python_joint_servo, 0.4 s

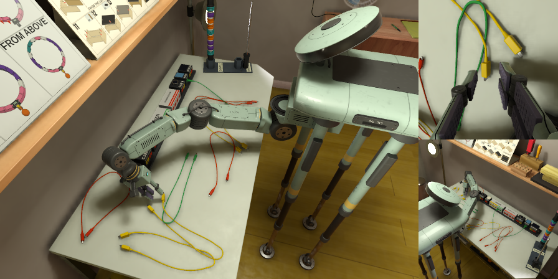R joints -16 103 -99 49 122 -108 136, 648 408 62, -36 -15 -92, 86 34 -39, 32. Torso joints 582. Base. Camera 262 877 984, 21 -64 -73, -95 -31 -1
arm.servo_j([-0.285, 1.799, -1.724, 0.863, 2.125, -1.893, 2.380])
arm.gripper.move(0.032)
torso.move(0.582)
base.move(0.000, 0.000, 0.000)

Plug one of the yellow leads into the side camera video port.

arm.servo_j([-0.039, 1.920, -1.723, 1.472, 1.962, -1.478, 2.654])
arm.gripper.move(0.017)
